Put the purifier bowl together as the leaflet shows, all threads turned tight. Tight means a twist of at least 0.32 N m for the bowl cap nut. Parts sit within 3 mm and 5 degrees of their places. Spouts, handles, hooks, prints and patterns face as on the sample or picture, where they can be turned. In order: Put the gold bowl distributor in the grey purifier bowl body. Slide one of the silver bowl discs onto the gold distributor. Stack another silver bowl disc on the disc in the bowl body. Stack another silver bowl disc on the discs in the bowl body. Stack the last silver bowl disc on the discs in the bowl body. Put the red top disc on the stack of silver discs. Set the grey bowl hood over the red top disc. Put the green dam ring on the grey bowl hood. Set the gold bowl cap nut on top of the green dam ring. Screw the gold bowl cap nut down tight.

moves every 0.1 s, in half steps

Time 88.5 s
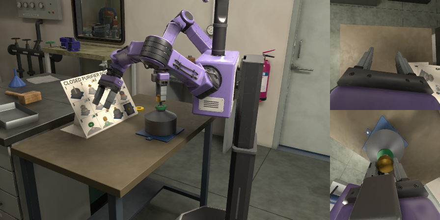C521 R495620599500600500467500594046e524533671 L432612549463583458424500565062e490547500

R500532500
R500524500
hold
hold
hold
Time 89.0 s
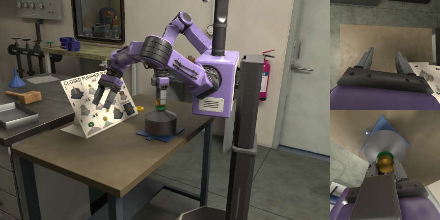C521 R495624599500600500467500594046e523534670 L432612549463583458424500565062e490547500

hold
R502500500500524500500
R502502500500566500500
R502504500500606500500
R502504500500632500500
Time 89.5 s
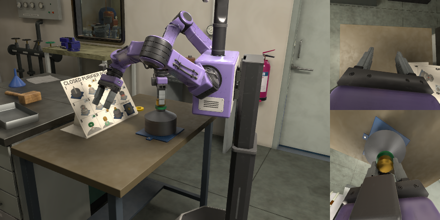C521 R495624599500600500485500599046e523533670 L432612549463583458424500565062e490547500

R502506500500642500500
R502504500500646500500
R502504500500648500500
R502504498500648500500
R502504498500648500500
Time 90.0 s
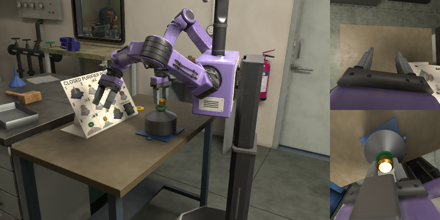C521 R495624599500600500580500560045e526530666 L432612549463583458424500565062e490547500

R502504498500648500500
R502502498500648500500
R500502498500648500500
R500502498500648500500
R500504498500648500500
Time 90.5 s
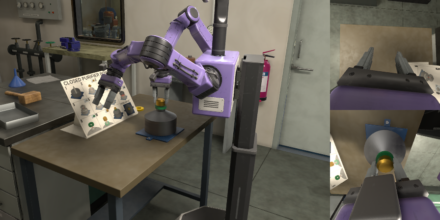C521 R495624599500600500594500465045e530526662 L432612549463583458424500565062e490547500

R500502498500648500500
R500502498500648500500
R500504498500648500500
R500502498500646500500
R500502498500646500500
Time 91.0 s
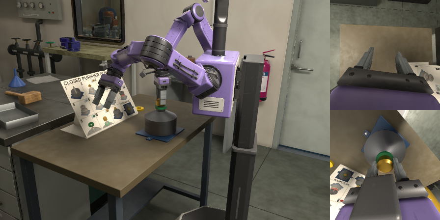C521 R495624599500600500520500402045e536522655 L432612549463583458424500565062e490547500

R500502500500648500500
R500502500500648500500
R500504500500648500500
R500504500500648500500
R500502500500648500500
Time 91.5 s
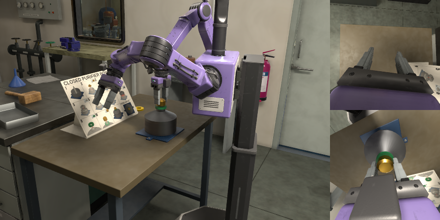C521 R495624599500600500435500424046e544520646 L432612549463583458424500565062e490547500

R500502500500648500500
R500502500500648500500
R500502500500646500500
R500504502500646500500
R500504502500622500500
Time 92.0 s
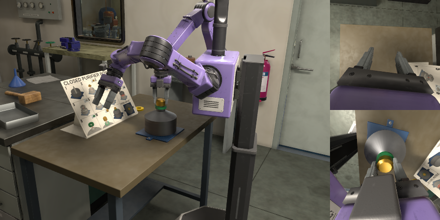C521 R495624599500600500401500515045e548519640 L432612549463583458424500565062e490547500

R500502500500582500500
hold
R502502500
hold
hold
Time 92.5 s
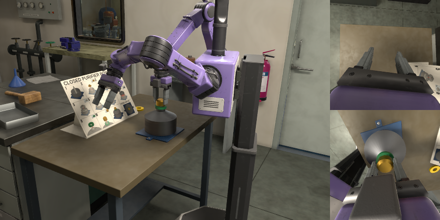C521 R495624599500600500418500557045e548519640 L432612549463583458424500565062e490547500

hold
R502504500500456498512e457506552
R502504500500412498500e421518598
R502504500500376500500e394536629
R496504504498362502500e404544617
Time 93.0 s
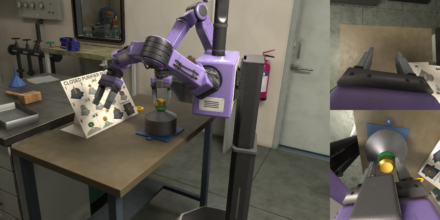C521 R496625599501600500401501515057e539521651 L432612549463583458424500565062e490547500

R494502502498358502500
R496502500500358502500
R498500498500358502500
R500502498500356502500
R500502500500356500500
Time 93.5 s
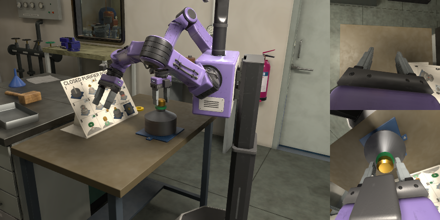C521 R495625599500600500433500426057e527529665 L432612548463583458424500565062e490547500

R500502502500356500500e477526527
R500502502500356500500
R500502500498356500500
R500502500498354500500e483522521
R500502500500354500500
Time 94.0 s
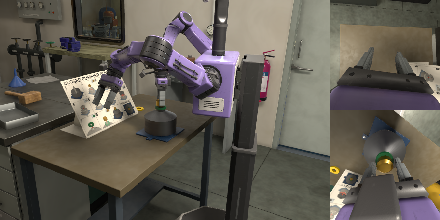C521 R495625599501600500525500403057e522534670 L432612549463583458424500565062e490547500

R500502502500356502500
R500502500500356502500
R500502500500356500500
R500502500500356500500e487518511
R500502500500356500500
